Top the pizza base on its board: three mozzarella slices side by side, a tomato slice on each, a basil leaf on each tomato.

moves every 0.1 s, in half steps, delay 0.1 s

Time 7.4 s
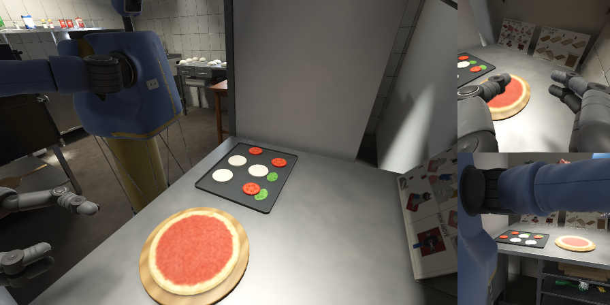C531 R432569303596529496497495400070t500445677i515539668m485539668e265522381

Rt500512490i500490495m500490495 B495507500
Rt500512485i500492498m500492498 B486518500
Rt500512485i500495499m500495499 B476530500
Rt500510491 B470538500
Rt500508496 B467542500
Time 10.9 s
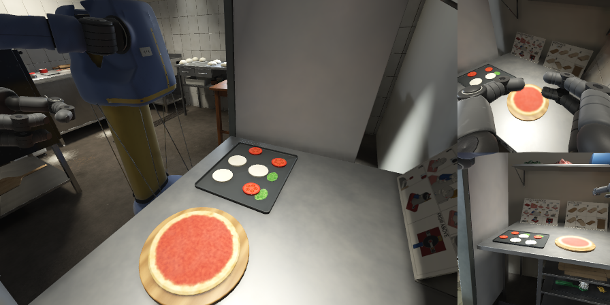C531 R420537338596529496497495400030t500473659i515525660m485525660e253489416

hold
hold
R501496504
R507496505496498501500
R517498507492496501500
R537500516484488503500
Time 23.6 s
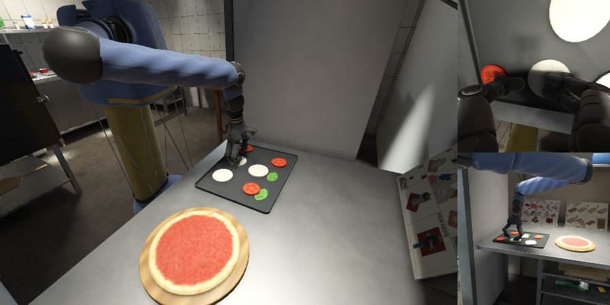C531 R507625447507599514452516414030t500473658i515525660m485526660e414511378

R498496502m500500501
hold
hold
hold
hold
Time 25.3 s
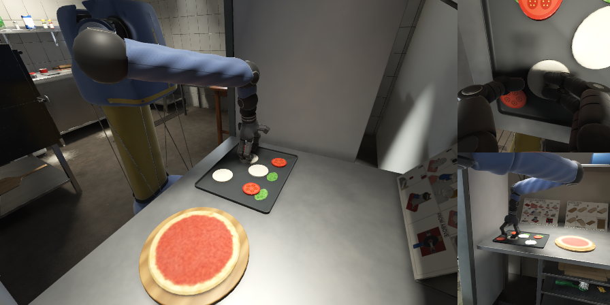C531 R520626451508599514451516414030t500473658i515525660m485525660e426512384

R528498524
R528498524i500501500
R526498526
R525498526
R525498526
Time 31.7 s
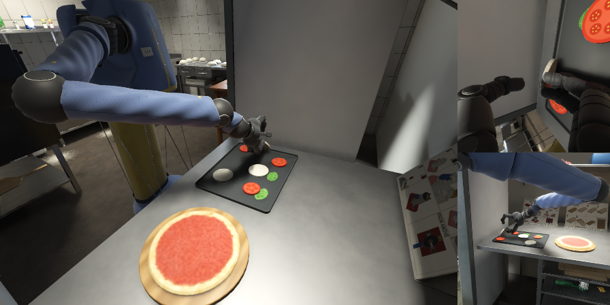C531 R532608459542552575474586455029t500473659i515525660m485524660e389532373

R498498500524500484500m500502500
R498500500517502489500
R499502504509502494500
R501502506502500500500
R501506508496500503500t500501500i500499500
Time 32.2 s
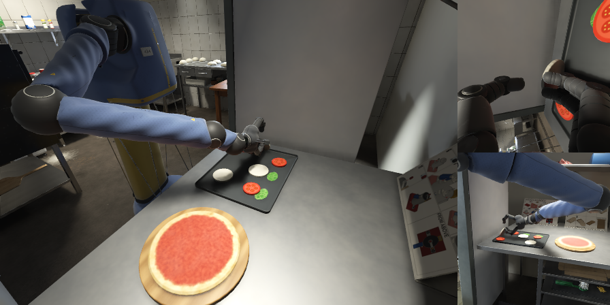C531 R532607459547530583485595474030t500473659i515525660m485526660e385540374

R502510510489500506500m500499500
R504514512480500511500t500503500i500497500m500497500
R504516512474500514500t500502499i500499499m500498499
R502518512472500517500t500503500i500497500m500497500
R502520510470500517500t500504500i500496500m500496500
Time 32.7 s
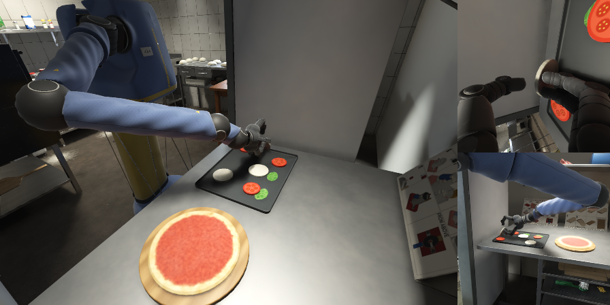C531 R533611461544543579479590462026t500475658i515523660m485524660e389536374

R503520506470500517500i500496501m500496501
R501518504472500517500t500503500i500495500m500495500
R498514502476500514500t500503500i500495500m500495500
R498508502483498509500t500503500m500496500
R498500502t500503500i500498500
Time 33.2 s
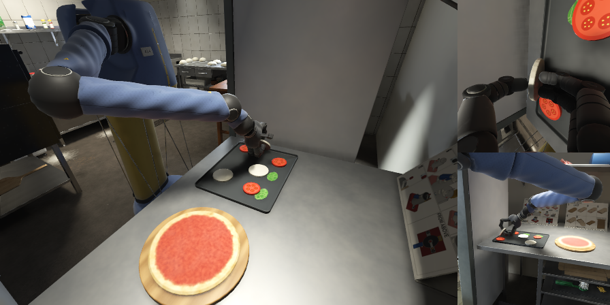C531 R534617462537565566467576444017t500479658i515518660m485519660e399530375

Rt500500499i500499499
Rt500502500i500497500m500497500
Rt500504500i500495500m500495500
Rm500495500
Rt500505500i500495500m500495500
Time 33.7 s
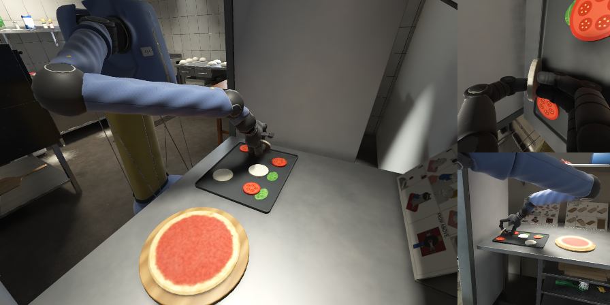C531 R533618461535569563466572440010t500482658i515514660m485515660e401529375

Rt500499500i500494499m500494499
Ri500494499m500493499
Ri500499499m500493499
Rm500493498
Rt500502499i500498498m500498498
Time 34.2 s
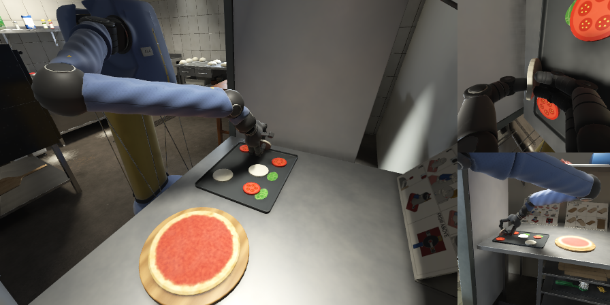C531 R533618461535569563466572440006t500481659i515511661m485510662e401529375

Rt500504498i500495498m500497497
hold
Rm500497498
hold
hold
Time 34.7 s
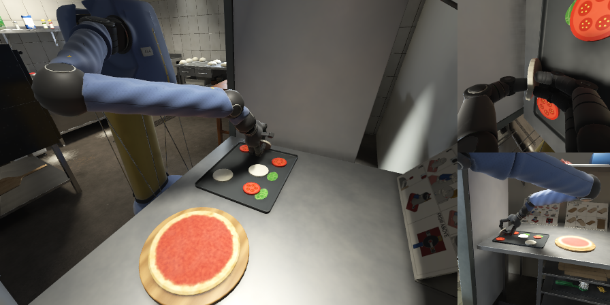C531 R533618461535569563466572440006t500482659i515510661m485509661e401529375

R495484497
R492468485500502500500
R481450460502506500500
R471440436506510497500
R465444421507516495500
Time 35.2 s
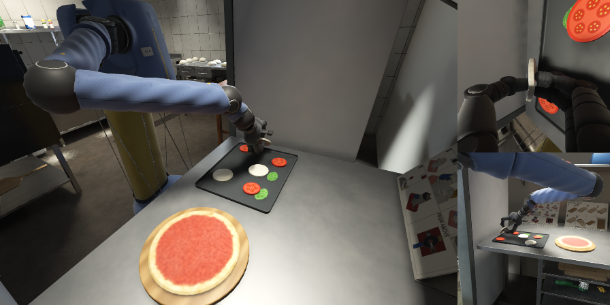C531 R532613457536569563465572441005t500482658i515510661m485509661e396526373

R462456415507520495500e410484480
R463466411507524495500e404482483
R465472410507526495500
R465476408507528495500
R463478407505528493500
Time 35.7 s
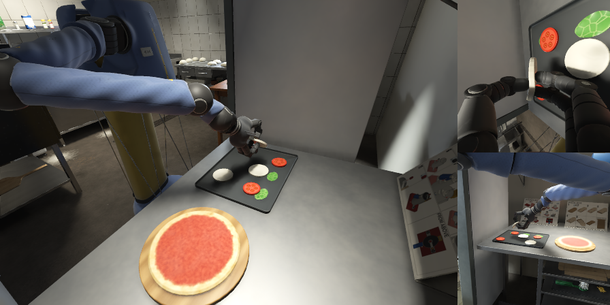C531 R523602433551563558458578453005t500482658i515510661m485509661e371521368

R461484409503528493500
R463486409503528495500
R465488408502530498500
R463490407500530500500
R463492407500530500500
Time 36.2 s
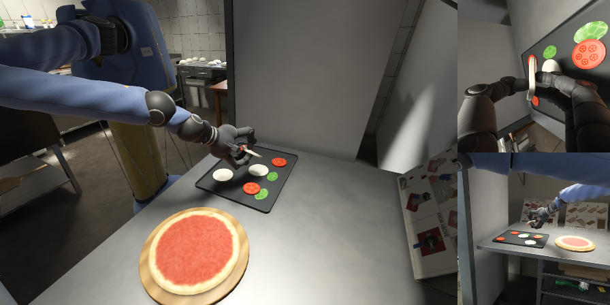C531 R514598407568559544450581468005t500482658i515510661m485509661e348517368

R463496409500530498500
R465496406498532498500
R463498407498532500500
R465500410498530502500
R465502410499530504500
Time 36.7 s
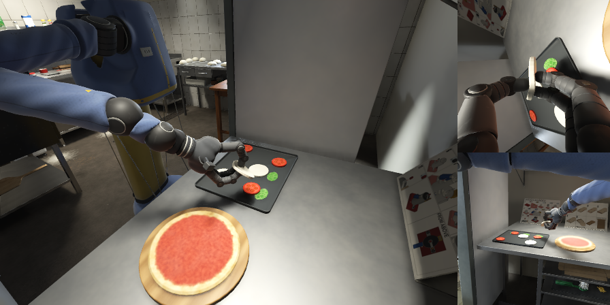C531 R505597380577559523443581484005t500482658i515510661m485509661e333513369

R465504410499530506500
R463506409497530509500
R465510410498528512500
R465514410500528512500
R465520410500528514500
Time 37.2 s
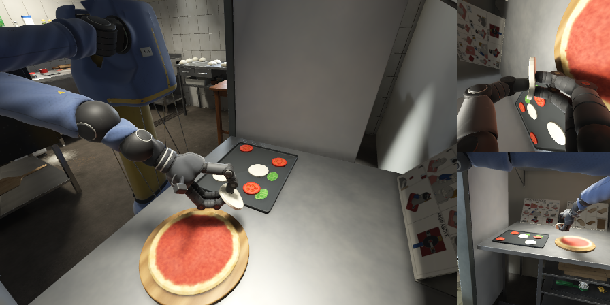C531 R496600354576565502435576499005t500482658i515510661m485509661e326510370

R467526418500524514500
R476532439500516510500
R484532464499508506500
R494518485
hold
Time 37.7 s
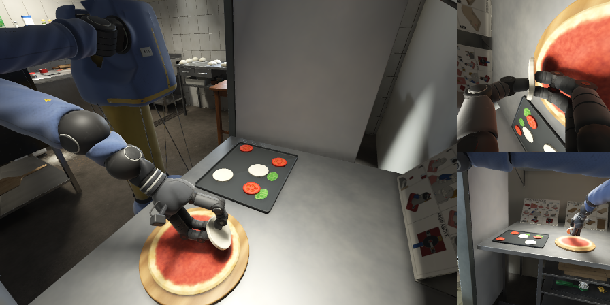C531 R489609334569572490429570512005t500482658i515510661m485509661e328511370

hold
R499494506498502500500
R499496504
hold
R500500502
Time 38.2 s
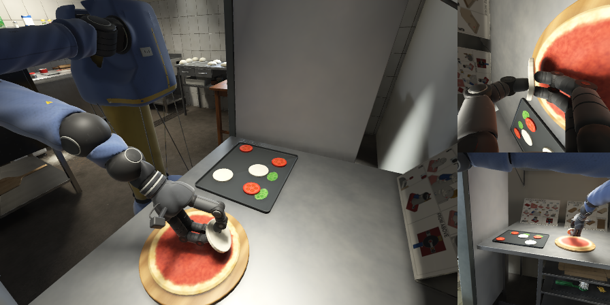C531 R488610334568572488429569512005t500482658i515510661m485509661e328511370

R500512502e512502496
R498524502500498500500e515502495
R496518503
R494510503
Rt500502500i500500499m500499499
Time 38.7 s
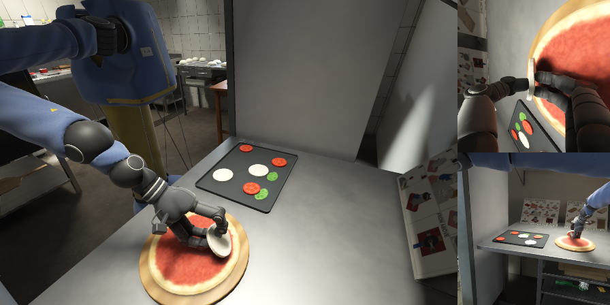C531 R489614333568572489429569511005t500482658i515510661m485509661e330511370

R496494503t500501500i500503499m500504499
R496490503500500502500t500497500i500509499m500510499
R494488503501500504500t500501500i500505499m500506499
R490488504501500506500t500494500i500510500m500510499
R486492504501500508500t500498500i500504500m500504500
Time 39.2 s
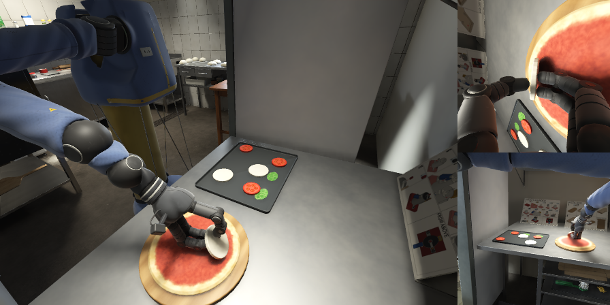C531 R487614333567573489428568512013t500481659i515516660m485517660e329511370

R487500506502500514500t500493500i500507500m500507500
R489512506503500522500t500497500i500502500m500502500
R494516503504500526500t500493500i500506500m500506500
R498514502504500528500t500497500i500502500m500502500
R501512504505500530500t500494500i500506500m500506500
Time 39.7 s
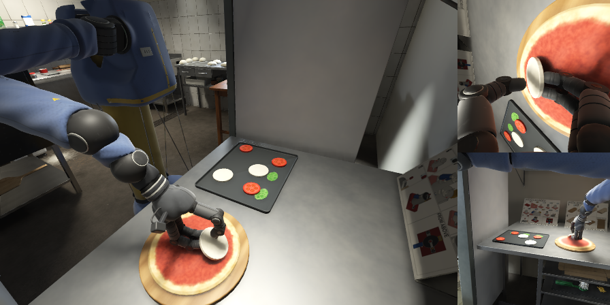C531 R484616334558581491420559513025t500475659i515523660m485523660e334512369

R498512502505500530500t500498500i500503500m500503500
R498512502504502528500t500495500i500506500m500506500
R498512502504502524500t500496500
R493506505503500520500
R485500506500500514500
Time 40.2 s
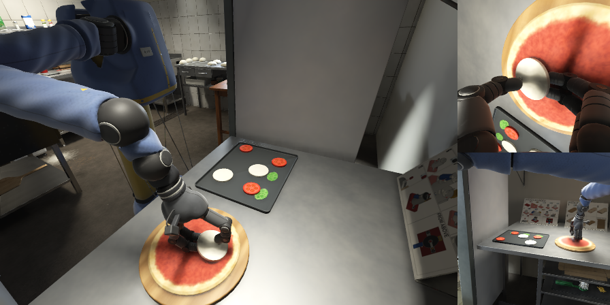C531 R484621334535594495408535515040t500468658i515531660m485531660e351515367

R479496505
R477494506
R475490506500500500500
R479490505500500498500
R487492506
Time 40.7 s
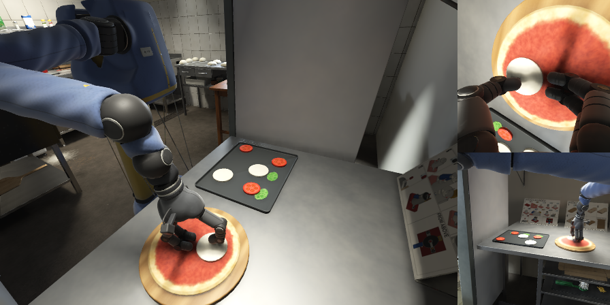C531 R478621335529595495406530516043t500467658i515532660m485532660e350514367

hold
hold
hold
R499476506499498496500t500506500i500495500m500495500
R500456514499496492500
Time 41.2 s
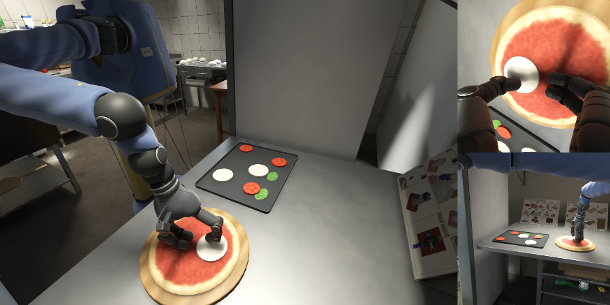C531 R477620335530595495406530515043t500467658i515532660m485532660e348514367

R500448526497492482500i500495500m500495500
R502452538498486472500t500500499i500499499m500499499
R501460542497484468500t500501499i500499499m500500499
R503468542499482468500t500498500i500499500m500499500
R503474544501480467500t500499500i500498500m500498500
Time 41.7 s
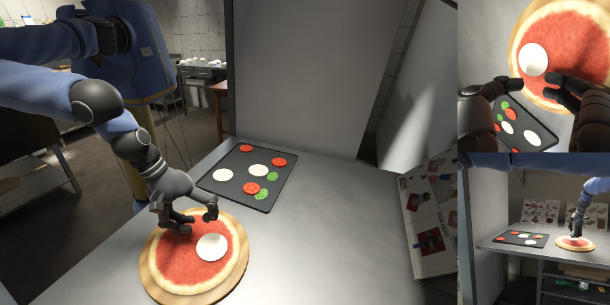C531 R478609342547588496412547506033t500472658i515527660m485527660e332510369

R501478546501478469500t500499500
R502480548501476471500t500501500i500499500m500499500
R502482550503474471500t500502500
R503484554504472473500t500501500
R503486558505468479500t500501500i500499500m500499500
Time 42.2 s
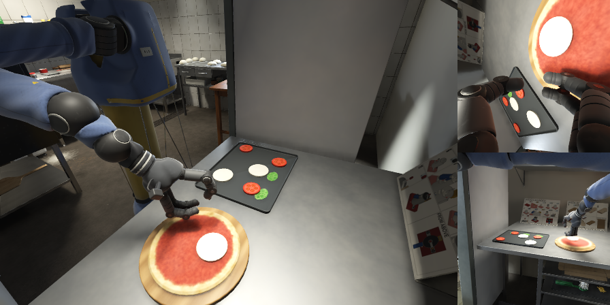C531 R479603355568573509428568490031t500472658i515526660m485526660e318506373

R506490564504466485500i500500501m500500501
R509496567503464491500
R509498571503464495500
R509500569502464500500t500500501
R507502568499464504500
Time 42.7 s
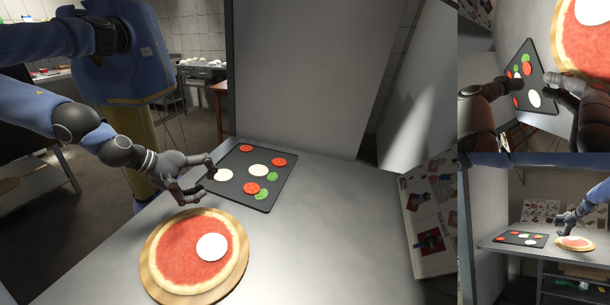C531 R481602372569564533442577472031t500472658i515526661m485526661e319507372

R509506567495464507500i500500499
R508508564492468511500
R510512561488470516500
R509514555483472521500e577512486
R508516551481476521500
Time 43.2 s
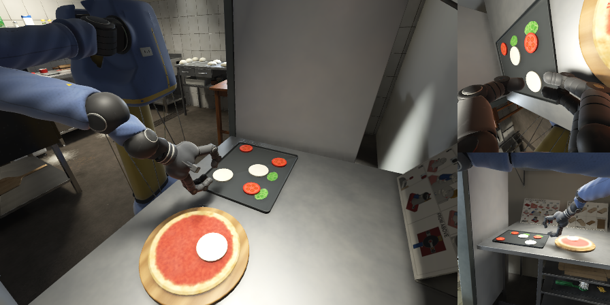C531 R482604388554570547448572454031t500472659i515526660m485526661e332511369

R508516551477476522500
R506520548475478522500
R505522544473480521500
R505526542473482521500
R504532540473484521500
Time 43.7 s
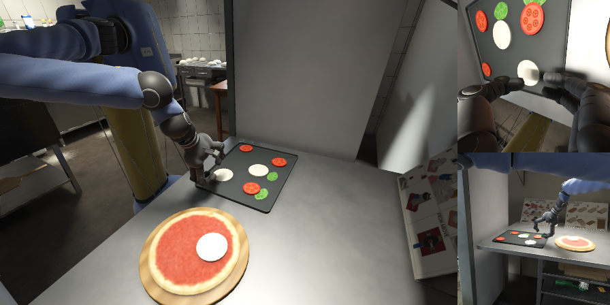C531 R484611402528587539450548428031t500472659i515526660m485526661e352513367

R506538538473486519500
R503544530480492513500
R501542520487496506500
R497526509494498503500
hold
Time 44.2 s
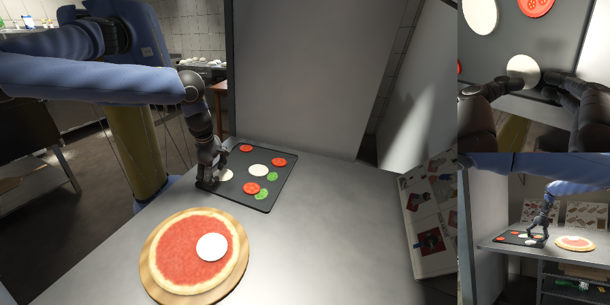C531 R484621409513596524452528417031t500472659i515526660m485526661e369517367

hold
R501496504
hold
hold
R500498502
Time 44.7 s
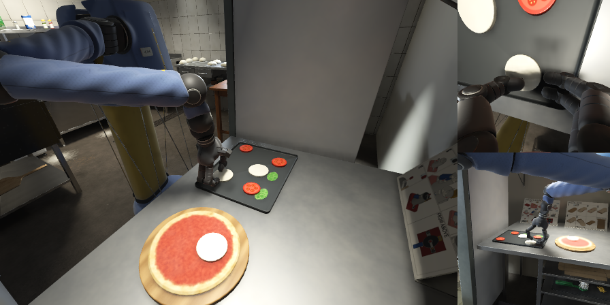C531 R484624410513597523453526416031t500472659i515526660m485526661e370517368

R502502502
R505506503
R503506504
R500506502
R498506502
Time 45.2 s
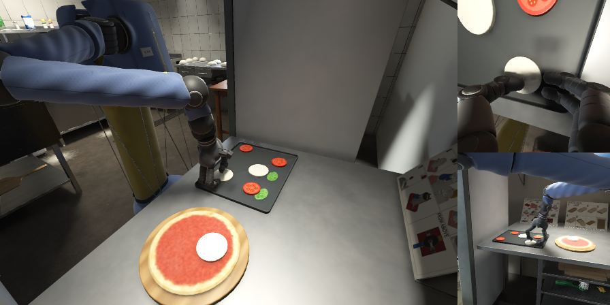C531 R485625410512596523453526416031t500472659i515526660m485526661e371518368

R498508502
R498508502
R498508502
R498496502
Ri500500501m500501501
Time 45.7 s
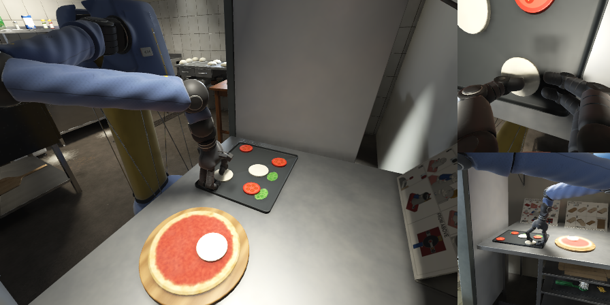C531 R485627410512597523453526416030t500472659i515525659m485525659e371519368

R501496504
hold
hold
hold
R501496508
R506496515498502498500
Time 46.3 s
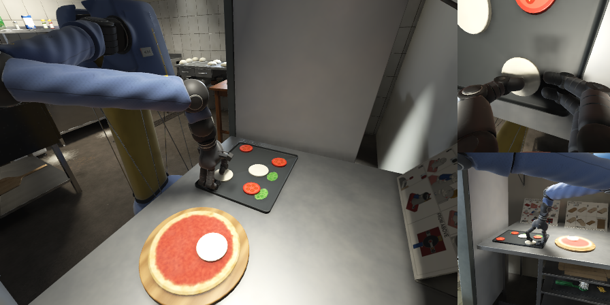C531 R485627410513597523453526416030t500472659i515525660m485525660e371519368

R509496519498504498500
R510496523500506500500
R516496534500508500500
R521496543500512500500
R526496547500516500500
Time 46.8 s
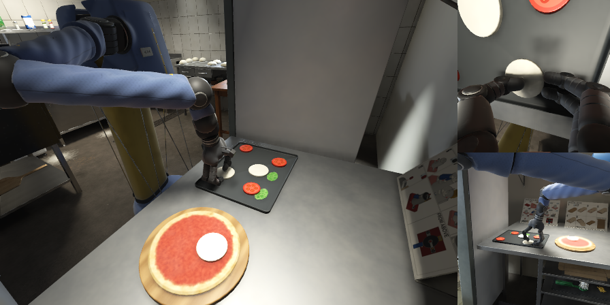C531 R489627416514597522448526418030t500472659i515525660m485526660e374520368

R528496546500516500500
R528496546500518500500
R527496544500520498500
R529498542500520498500
R531498542500522500500
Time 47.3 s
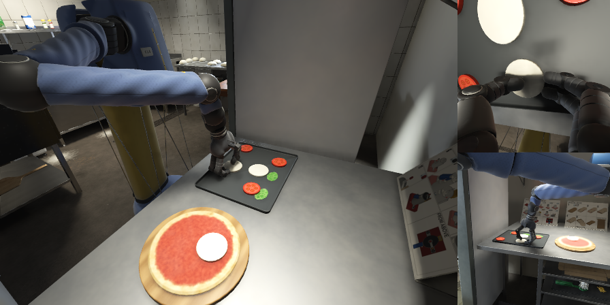C531 R496627427517597519437526427030t500472659i515525660m485526660e383523370

R533498541500524500500e538506508
R535498539500526500500
R535496539500526500500
R536496537500526498500
R540496534500522498500
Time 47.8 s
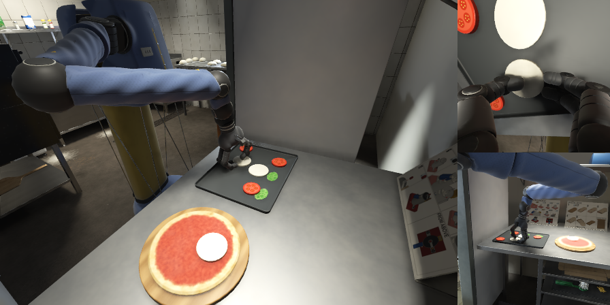C531 R506627438521597515420526446030t500472659i515525660m485526660e394525373

R541496530500518500500
R543496528500510500500
R543498526
R542496524500488498500
R540496520498474498500
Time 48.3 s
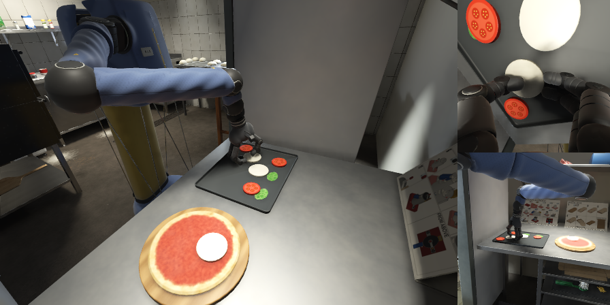C531 R518627445523597513415526454030t500472659i515525660m485526660e407528377

R533496515498468500500
R527496514500466500500
R522496513500464500500
R518498511500464500500e526492510
R518498513500466500500
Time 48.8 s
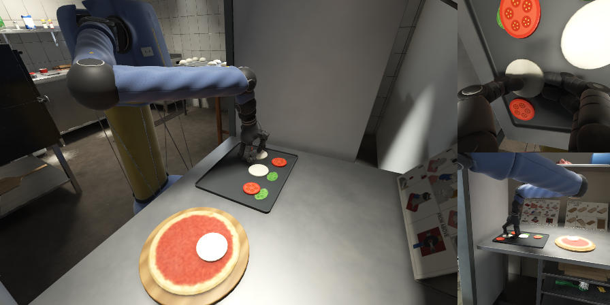C531 R526627449518597519434526430030t500472659i515525660m485526660e416528381

R519496515500468498500
R512496512500474500500
R507498507500482500500
R503498506
hold
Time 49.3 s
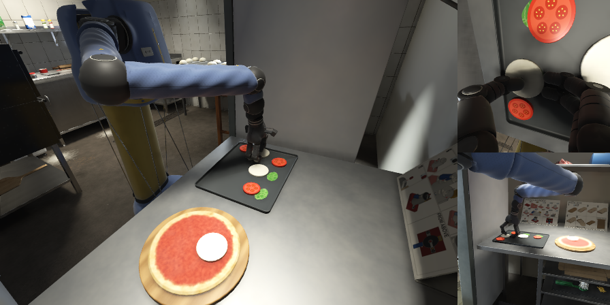C531 R530627451513597523452526416030t500472659i515525660m485526660e423526384

hold
hold
R504496510
R506496515
R506496515
R504492510
